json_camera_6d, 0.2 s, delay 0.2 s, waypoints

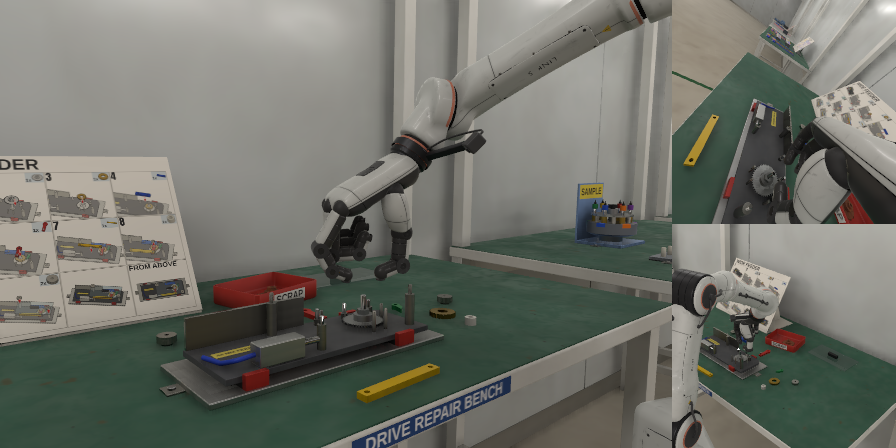R 39 85 789, -2 99 11, -95 2 -32, 18, tips 24 39 155, 24 95 156, 9 62 105, -14 57 93, -30 55 84. Camera 259, 0 -99 -12
{"arm": {"position": [0.039, 0.085, 0.789], "rotation": [0.321, 0.108, -0.941, -0.947, 0.015, -0.321], "gripper": 0.018, "thumb": [0.024, 0.039, 0.155], "index": [0.024, 0.095, 0.156], "middle": [0.009, 0.062, 0.105], "ring": [-0.014, 0.057, 0.093], "little": [-0.030, 0.055, 0.084]}}

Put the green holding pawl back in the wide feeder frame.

{"arm": {"position": [0.066, 0.067, 0.869], "rotation": [0.313, 0.109, -0.943, -0.950, 0.027, -0.312], "gripper": 0.018, "thumb": [0.024, 0.039, 0.155], "index": [0.024, 0.094, 0.156], "middle": [0.008, 0.062, 0.105], "ring": [-0.014, 0.057, 0.094], "little": [-0.030, 0.055, 0.084]}}
